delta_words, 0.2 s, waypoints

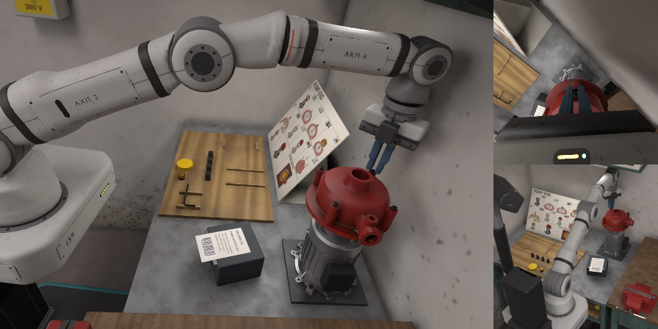R 316 345 522, 0 100 0, 77 0 -64, 8. Base. Camera 637, 6 58 81, 99 -11 0

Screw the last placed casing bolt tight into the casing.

R right 2 near 3 cw 27 close 8
